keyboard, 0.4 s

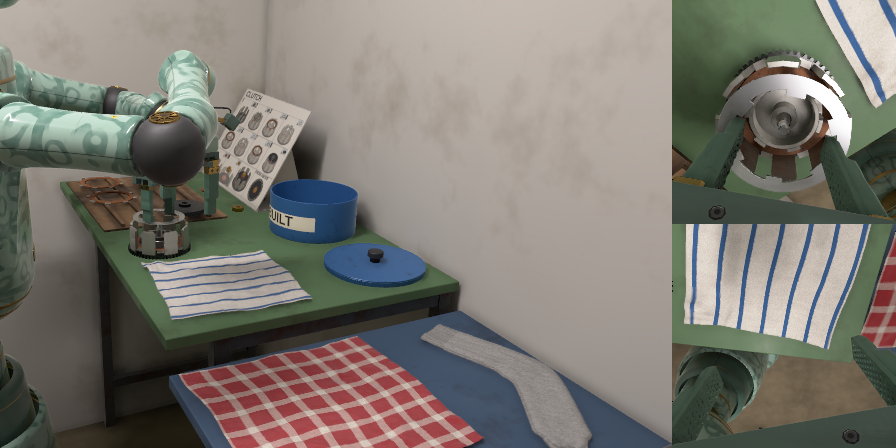R -238 350 1118, 0 100 0, 78 0 -63, 110. L -346 456 1345, 0 100 0, -37 0 -93, 65. Base. Camera 537, 2 32 95, 100 -7 0

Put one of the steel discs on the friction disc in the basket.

L> d1 f5 e1 z6
